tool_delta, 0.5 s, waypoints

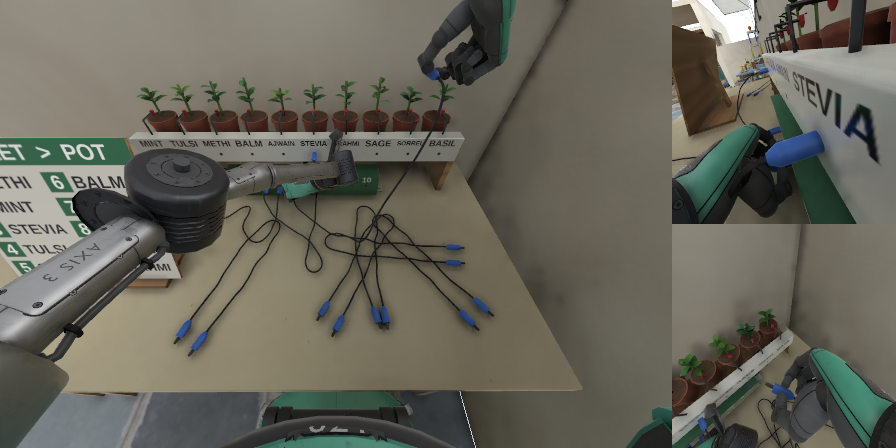R 153 136 427, -48 84 26, 83 34 44, 2, tips 19 33 107, 18 56 109, 7 45 63, -10 43 56, -22 42 51. L -120 462 515, -19 89 42, 98 19 5, 0, tips 15 -38 105, 18 -60 108, 7 -45 62, -10 -43 56, -22 -42 51. Base. Head 0 43. Camera 492, 0 77 64, 100 0 0

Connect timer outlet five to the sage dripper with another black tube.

R500501500500500500498t499513493i503489493m500500500r500500500l500500500 L497499498500500500500t505481486i505520486m500500500r500500500l500500500 B500500500
